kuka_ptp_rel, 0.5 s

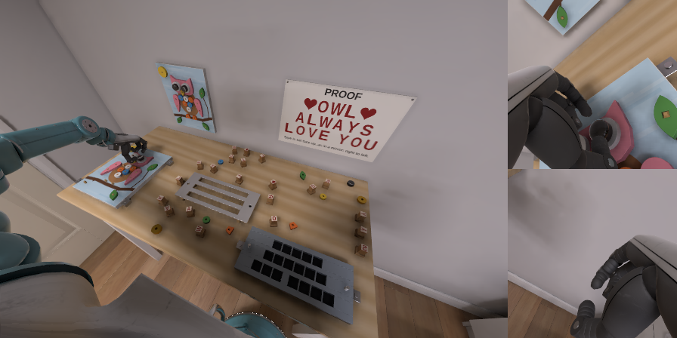R joints 82 122 -80 136 73 -47 34, 329 -473 167, 0 0 -100, 99 -17 0, 9, tips 18 29 106, 18 64 108, 7 43 74. L joints 63 82 -74 57 115 -36 -29, 466 682 43, 0 0 -100, -99 -16 0, 17, tips 17 -24 106, 17 -70 107, 6 -43 74. Torso joints 265. Base. Head 23 46. Camera 159 31 521, 64 27 -72, 39 -92 0

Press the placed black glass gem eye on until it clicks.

R: GRIP(9.4)
L: PTP_REL {A1 -1.56, A2 -1.10, A3 0.06, A4 -1.38, A5 1.82, A6 1.20, A7 -1.76}
